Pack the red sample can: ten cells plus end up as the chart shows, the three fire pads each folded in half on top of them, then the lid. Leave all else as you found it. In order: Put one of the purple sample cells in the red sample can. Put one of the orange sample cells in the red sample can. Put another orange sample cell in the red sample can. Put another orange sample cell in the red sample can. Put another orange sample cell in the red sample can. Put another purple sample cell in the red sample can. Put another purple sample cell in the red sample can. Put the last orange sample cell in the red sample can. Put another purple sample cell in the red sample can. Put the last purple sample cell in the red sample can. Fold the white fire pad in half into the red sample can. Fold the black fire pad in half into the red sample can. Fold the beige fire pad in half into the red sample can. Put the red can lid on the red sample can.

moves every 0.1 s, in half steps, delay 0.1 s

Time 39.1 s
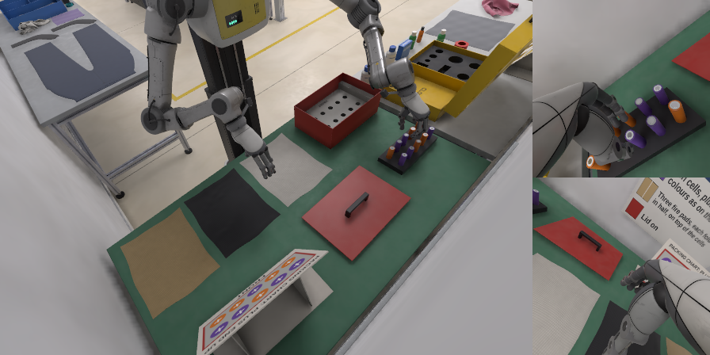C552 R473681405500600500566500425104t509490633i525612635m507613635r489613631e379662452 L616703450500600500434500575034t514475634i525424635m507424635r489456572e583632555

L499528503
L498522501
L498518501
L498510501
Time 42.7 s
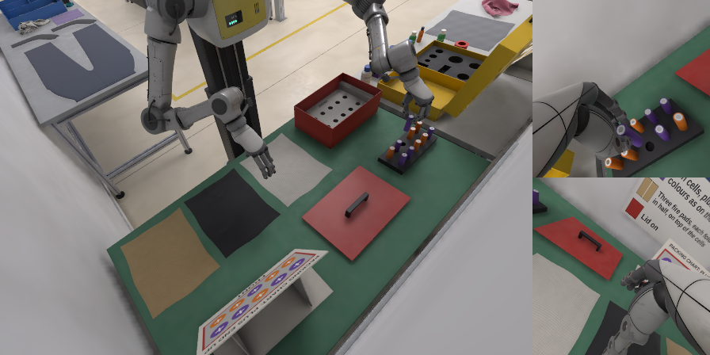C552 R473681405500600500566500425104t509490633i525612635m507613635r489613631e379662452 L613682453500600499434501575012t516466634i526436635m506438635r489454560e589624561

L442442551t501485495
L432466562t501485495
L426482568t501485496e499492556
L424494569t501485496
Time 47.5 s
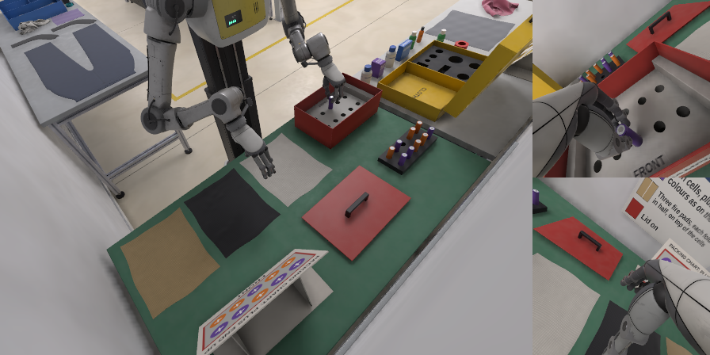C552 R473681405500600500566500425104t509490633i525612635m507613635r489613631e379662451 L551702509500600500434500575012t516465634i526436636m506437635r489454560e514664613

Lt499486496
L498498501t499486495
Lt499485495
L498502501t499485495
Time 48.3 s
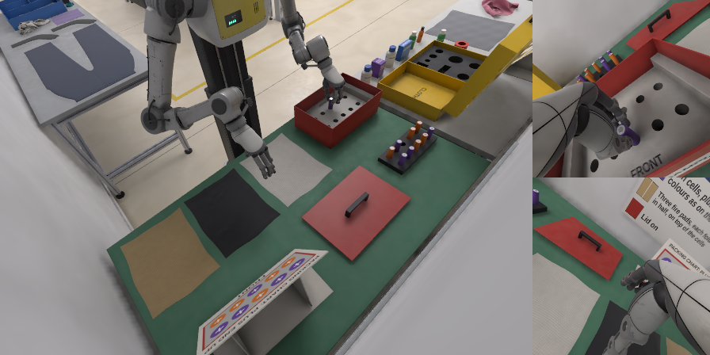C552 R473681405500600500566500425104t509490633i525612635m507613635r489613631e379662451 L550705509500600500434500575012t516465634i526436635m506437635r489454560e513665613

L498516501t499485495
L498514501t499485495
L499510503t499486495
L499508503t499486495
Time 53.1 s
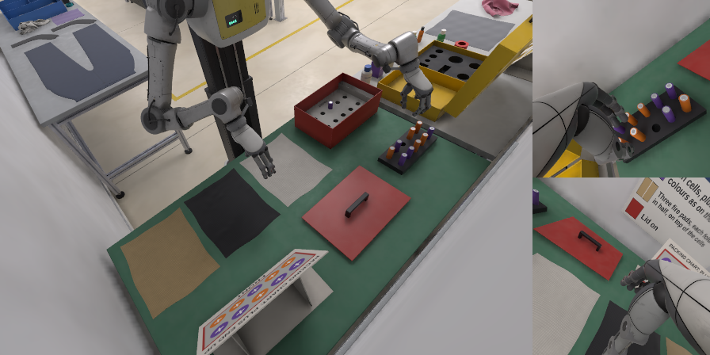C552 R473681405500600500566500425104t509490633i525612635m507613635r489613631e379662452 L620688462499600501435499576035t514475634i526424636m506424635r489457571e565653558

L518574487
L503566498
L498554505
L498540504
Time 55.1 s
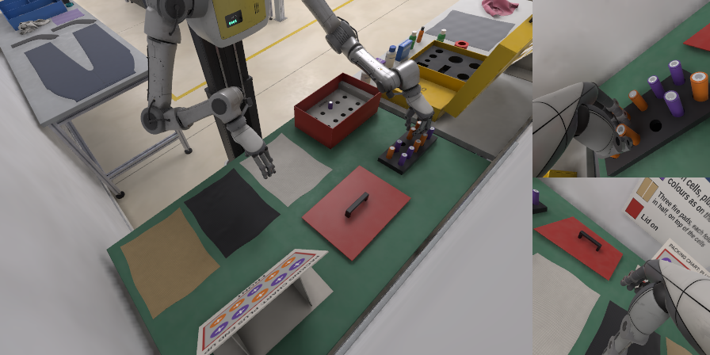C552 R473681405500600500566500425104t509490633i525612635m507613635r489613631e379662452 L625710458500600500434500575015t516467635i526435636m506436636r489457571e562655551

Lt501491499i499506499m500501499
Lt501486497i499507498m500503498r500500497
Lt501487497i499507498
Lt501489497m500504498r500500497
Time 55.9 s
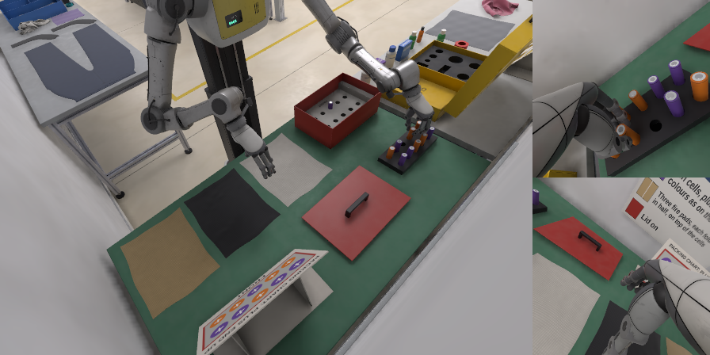C552 R473681405500600500566500425104t509490633i525612635m507613635r489613631e379662452 L625710458500600500434500575013t516465634i526436636m507436635r489457566e562655551

L499488503t501487497m500504499r500499497
L498478501t501487496i499509497r500499497
L498472501t501487496r500499498
L498466501t501487496m500505498r500499498
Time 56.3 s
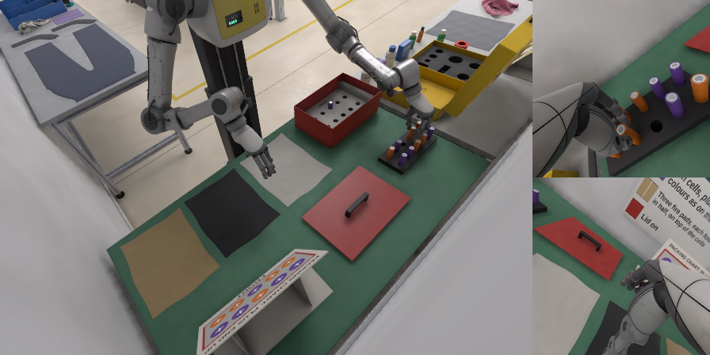C552 R473681405500600500566500425104t509490633i525612635m507613635r489613631e379662452 L625708458500600500434500575013t516465635i526435636m507436635r489456562e562654552

L499458503t501486495i498510497r500498499
L498450501t501485495m500506497
L497436502t501485495
L494422506t501485496
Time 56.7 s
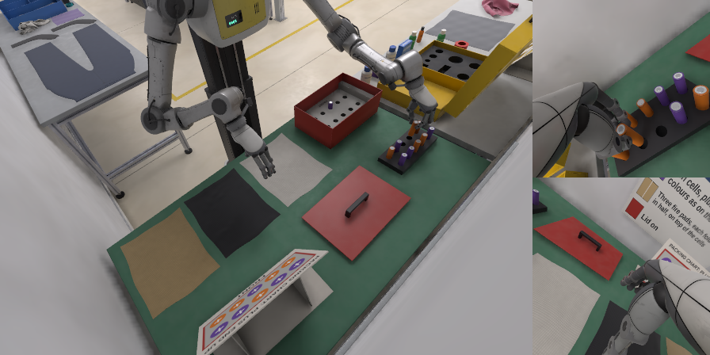C552 R473681405500600500566500425104t509490633i525612635m507613635r489613631e379662452 L625700458500600500434500575012t516465634i527436636m507436635r489454561e564653553

L486412515t501485496e523482517
L474412526t501485496
L456424544t501485495m499505498
L441442554t501485495
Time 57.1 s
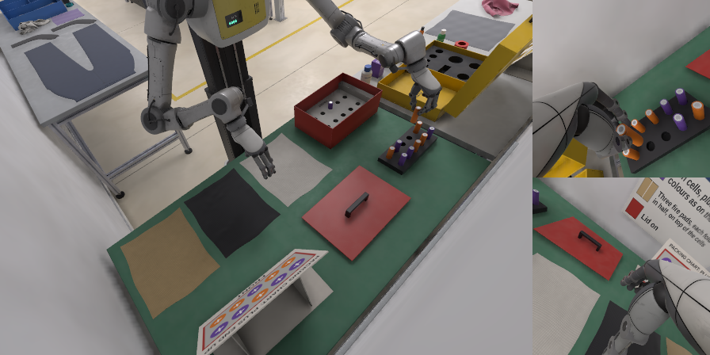C552 R473681405500600500566500425104t509490633i525612635m507613635r489613631e379662452 L621680462500600499434501575012t516465635i527436636m507437635r489453561e568651560

L432464562t501485495
L427482567t501485495
L427494569t501486495
L425500570t501486495
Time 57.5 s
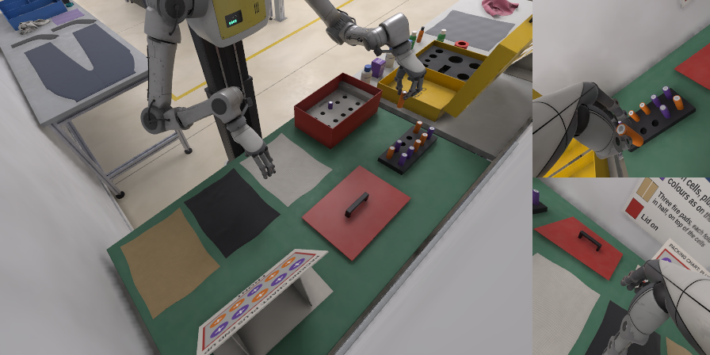C552 R473681405500600500566500425104t509490633i525612635m507613635r489613631e379662452 L607674475501600499434501575012t516464634i527436636m506437635r489453561e562656574

L425500570t501486496
L425500570t501486496
L425500570t501486496i497511496
L425502570t501485496
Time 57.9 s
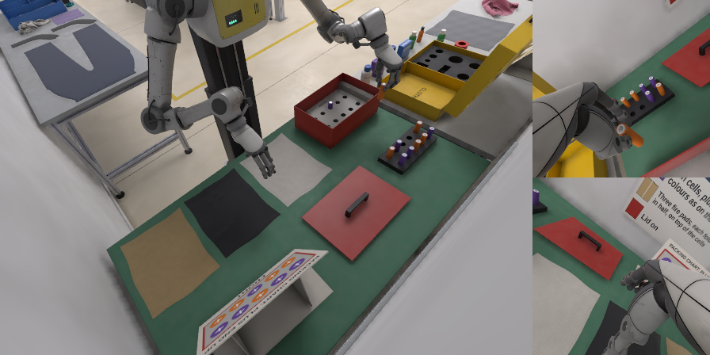C552 R473681405500600500566500425104t509490633i525612635m507613635r489613631e379662451 L594674487501600499434501575012t516465634i527436636m506437635r489453561e555659585

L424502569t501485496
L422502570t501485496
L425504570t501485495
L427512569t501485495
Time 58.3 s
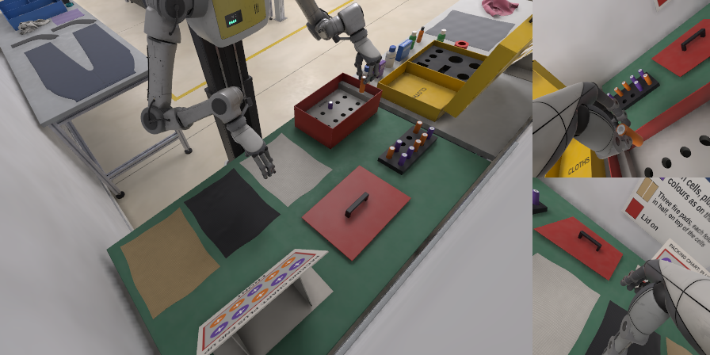C552 R473681405500600500566500425104t509490633i525612635m507613635r489613631e379662451 L578674502501600499434501575012t516465634i526436636m506437635r489453561e543661599

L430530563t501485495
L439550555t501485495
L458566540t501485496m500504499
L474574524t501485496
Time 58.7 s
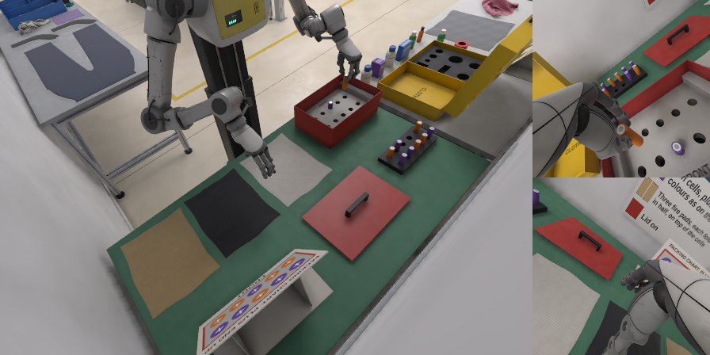C552 R473681405500600500566500425104t509490633i525612635m507613635r489613631e379662451 L564680515500600500434500575012t516465634i526436636m506437635r489453561e527661614

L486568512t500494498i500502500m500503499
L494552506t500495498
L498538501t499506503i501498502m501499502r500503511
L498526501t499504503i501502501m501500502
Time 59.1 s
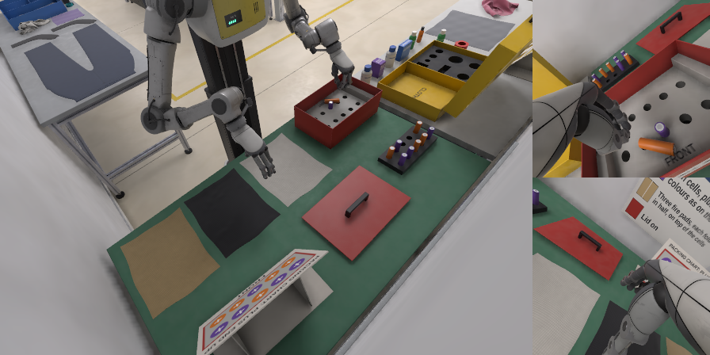C552 R473681405500600500566500425104t509490633i525612635m507613635r489613631e379662451 L560695518500600500434500575000t518453631i525442634m506443633r489454561e517660619

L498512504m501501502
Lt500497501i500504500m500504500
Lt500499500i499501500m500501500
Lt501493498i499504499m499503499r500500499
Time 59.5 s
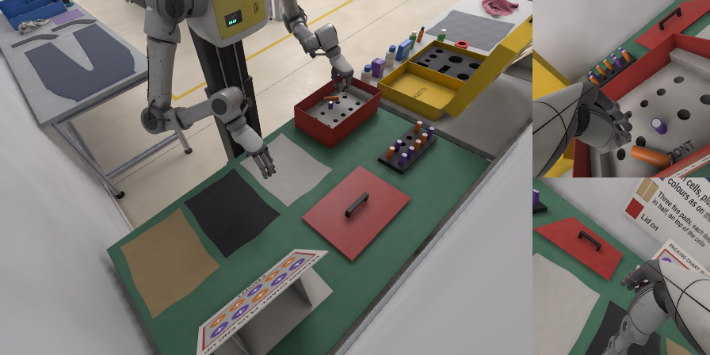C552 R473681405500600500566500425104t509490633i525612635m507613635r489613631e379662451 L560697518500600500434500575000t517457634i526444635m507443635r489456571e516660620

Lt501488496i498506498m499505498r500500497
L498500501500502500500t501492497i499504498m500503498
L498502504500504500500t499504499i501492501m500492500r500500499
L496504505503508501500t497515500i502485500m501483501r500500502
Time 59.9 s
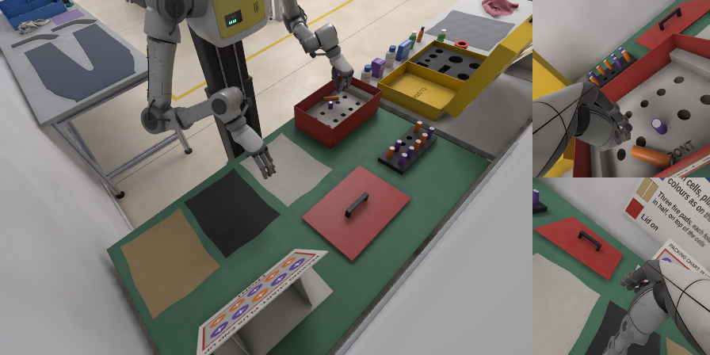C552 R473681405500600500566500425104t509490633i525612635m507613635r489613631e379662451 L560697518500600500435500576000t518454634i526445636m506446634r489456569e516660620

L497506506504514502500t497518501i501485501m500482502
L497506506504520502500i499488500m500488501r500500502
L497506506505524502500
L496506505505526502500i499497499
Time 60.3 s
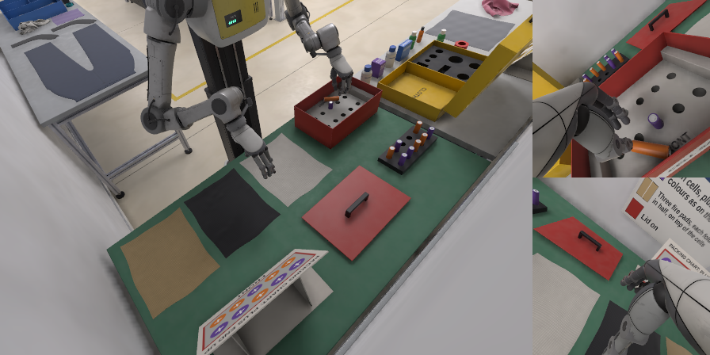C552 R473681405500600500566500425104t509490633i525612635m507613635r489613631e379662451 L560699519499600503442497582026t515470634i527429636m507428636r489456571e520658622

L496506505506528503500t500501500
L497506506506530503500
L498506505506532503500
L497506506506532503500
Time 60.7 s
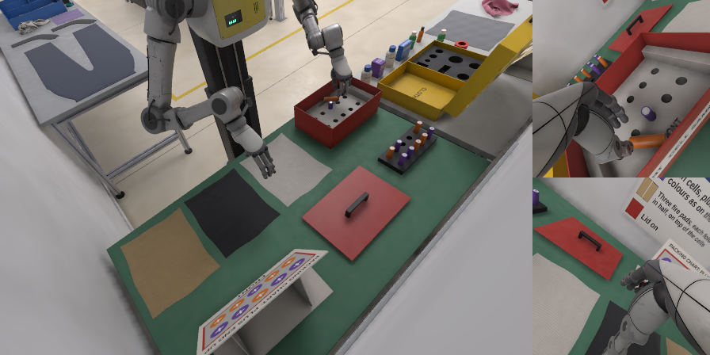C552 R473681405500600500566500425104t509490633i525612635m507613635r489613631e379662451 L559700520499600508461492592030t515472634i526426635m507426635r489456571e531652625

L496506505506530503500
L496506505506528503500
L496504505506528503500
L496506505505524504500
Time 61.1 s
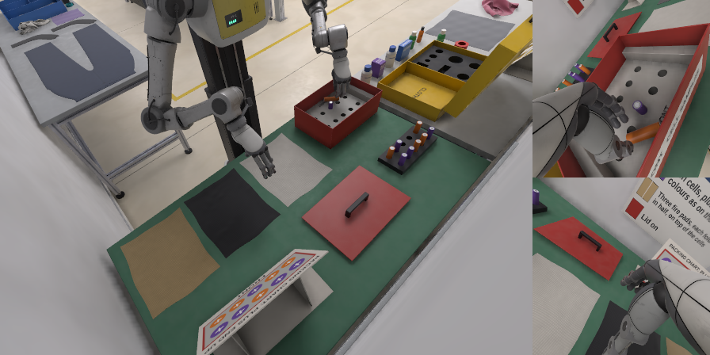C552 R473681405500600500566500425104t509490633i525612635m507613635r489613631e379662451 L558702522499599514485486598030t515473634i526426635m507426635r489456571e546643626

L496506505504520502500
L494506506504514502500
L494504506503510501500
L496504505
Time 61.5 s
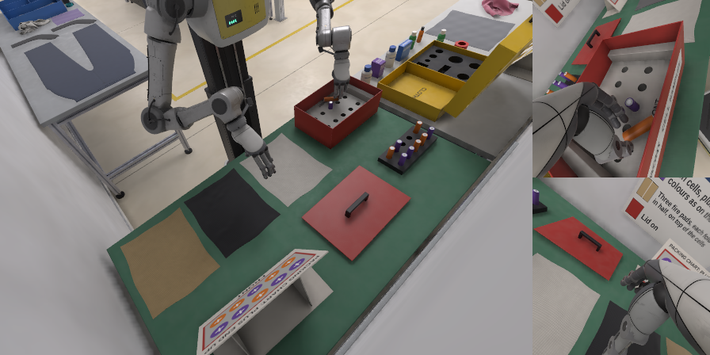C552 R473681405500600500566500425104t509490633i525612635m507613635r489613631e379662451 L558704522500599517498483599030t515473634i526426635m507426635r489456571e550641625

L498504504500502500500
L497502502
hold
hold
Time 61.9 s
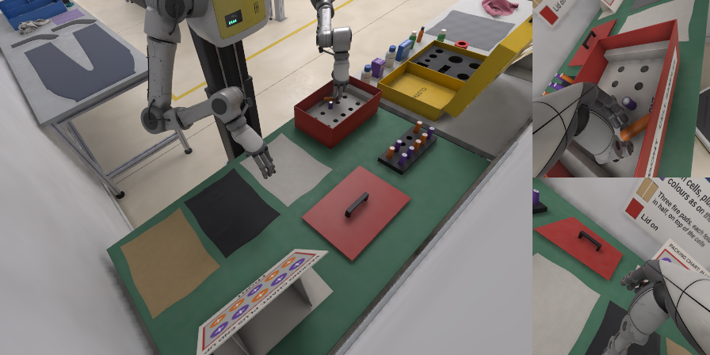C552 R473681405500600500566500425104t509490633i525612635m507613635r489613631e379662451 L557705523500598517501483598030t515473634i526426635m507426635r489456571e551640625

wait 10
L498500501
L499502498497500499500
L499506498494500501500
L499508498491500500500
L499508498491500500500
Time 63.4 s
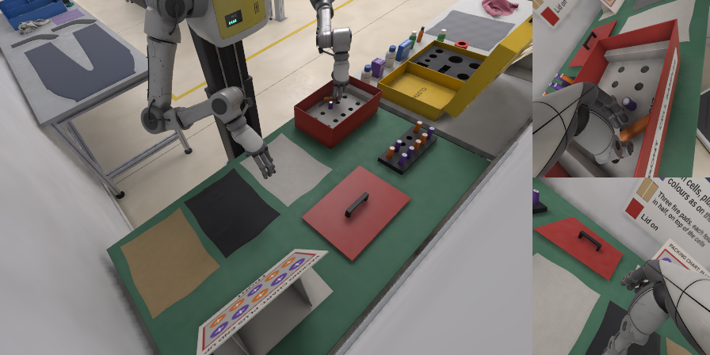C552 R473681405500600500566500425104t509490633i525612635m507613635r489613631e379662451 L557706523500599516501484599030t515473634i526426635m507426635r489456571e550640626

L499508498493500499500
L497510499
L497512499
L497510499
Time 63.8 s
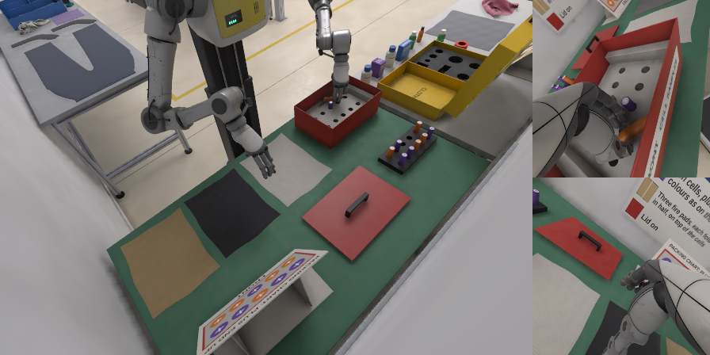C552 R473681405500600500566500425104t509490633i525612635m507613635r489613631e379662451 L557708522500599511501489599030t515473634i526426635m507426635r489456571e548641627

L498510501
L498510501
hold
hold
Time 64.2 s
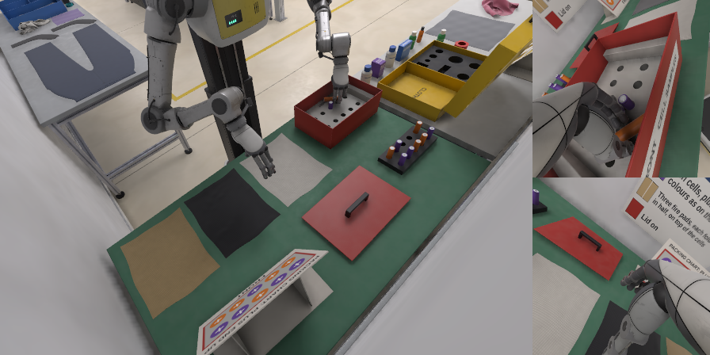C552 R473681405500600500566500425104t509490633i525612635m507613635r489613631e379662451 L557711522500599511501489599030t515473634i526426635m507426635r489456571e547642626

hold
Lt501496500i500503500m500504500
Lt501494500i500504500m500505500
Li500504500m500505500
Lt501496500i500504500m500505500
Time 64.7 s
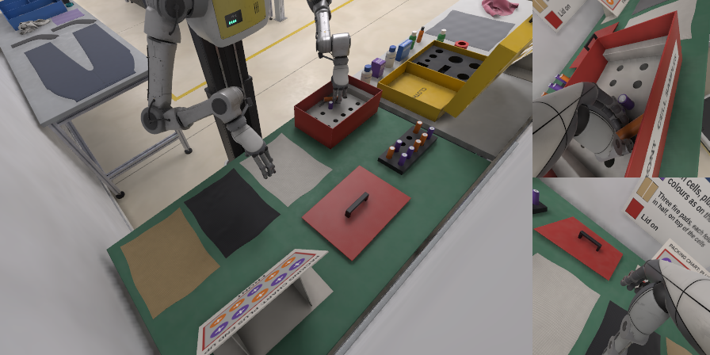C552 R473681405500600500566500425104t509490633i525612635m507613635r489613631e379662451 L557711522500599511501489599021t516468634i526430635m507431635r489456571e547642626

Lt501496500i500504500m500505500
Lt500501500i500505500m500501500
Li500505500
Lt501494498i500501499m500503498
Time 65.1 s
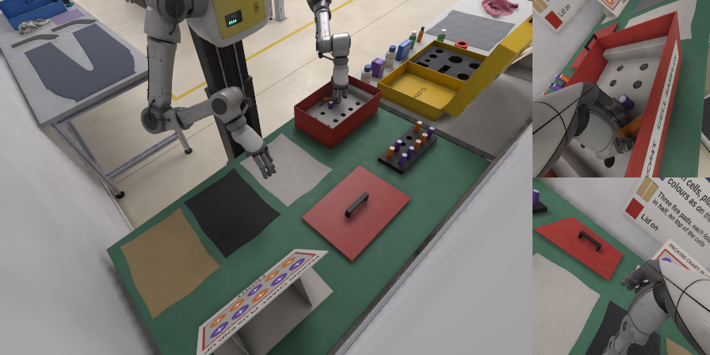C552 R473681405500600500566500425104t509490633i525612635m507613635r489613631e379662451 L557711522500599511501489599019t515469635i526434636m507433636r489456571e547642626

Lt502485496i499502498m500507497r500500497
Lt502480494i499505498m500509497
Lt502482495i499507498r500500497
Lt501483495i499508498m499509497r500500497
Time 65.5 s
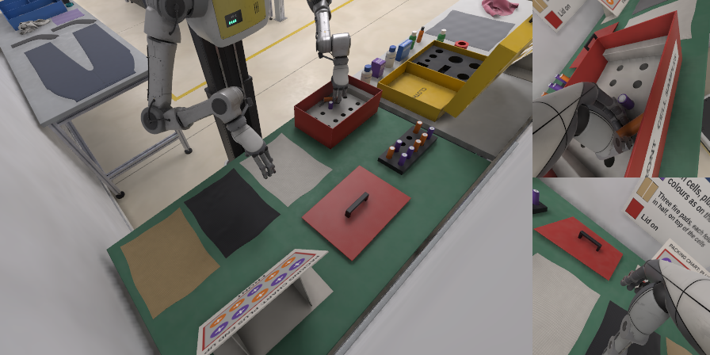C552 R473681405500600500566500425104t509490633i525612635m507613635r489613631e379662451 L557711522500599511501489599015t516465634i526433635m507433636r489456568e547642626

Lt501484495m499510496r500500497
Lt501484495r500500497
Lt501483495r500499497
L498496501t501483495r500499497
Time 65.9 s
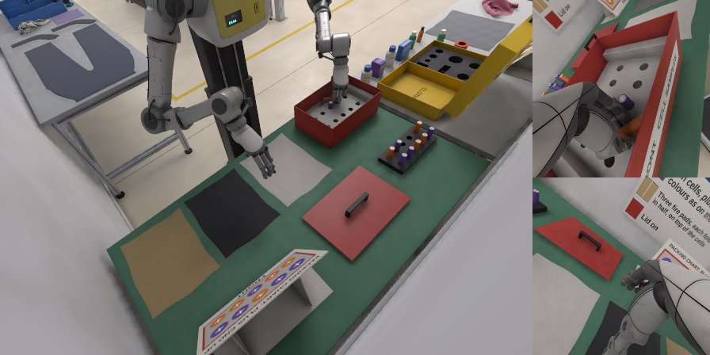C552 R473681405500600500566500425104t509490633i525612635m507613635r489613631e379662451 L557711522500599511501489599015t516465634i526433635m507434635r489456565e547642626

L498490501t501483495r500499497
L498484501t501483495r500499497
L500482500t501483495
L500480500t501483495r500499498
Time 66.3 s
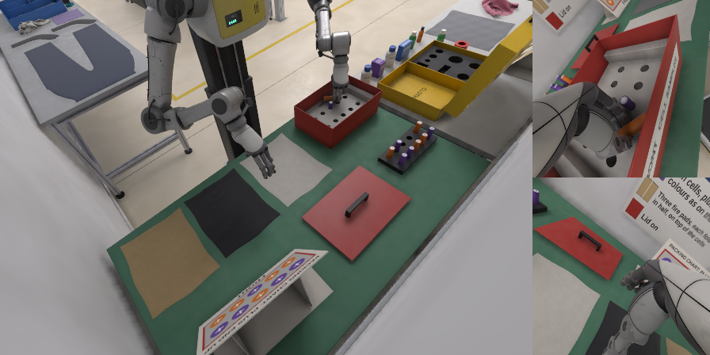C552 R473681405500600500566500425104t509490633i525612635m507613635r489613631e379662451 L557708522500599511501489599015t516465634i526433635m507434635r489455561e548641626

L499478498t501483495r500499499
L501474497t501483495
L502468496t501483495
L504462495t501483495
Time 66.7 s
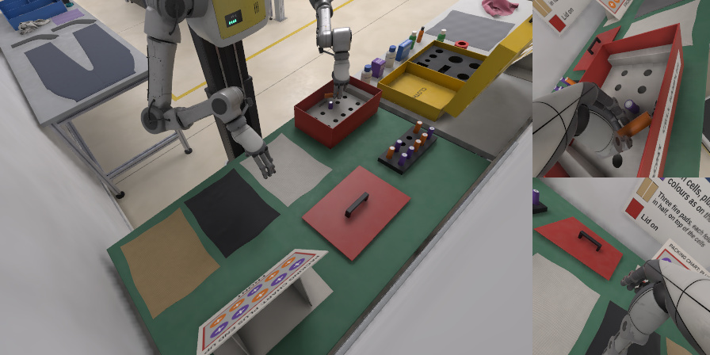C552 R473681405500600500566500425104t509490633i525612635m507613635r489613631e379662451 L558703521500599511501489599015t516465634i526433635m507434635r489454560e550639627

L507458492t501483494
L507456489t501483494
L509458488t501483494
L509458488t501483495
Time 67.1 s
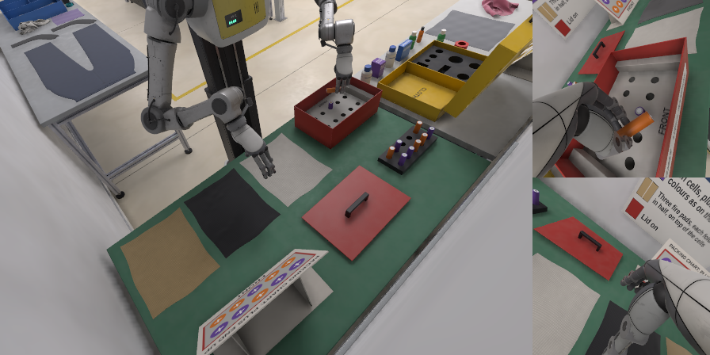C552 R473681405500600500566500425104t509490633i525612635m507613635r489613631e379662451 L560695519500599511501489599015t516465634i526433635m507434635r489454560e554637626

L509458488t501483495
L508462491t501483495
L507470492t501483495
L504480495t501483495
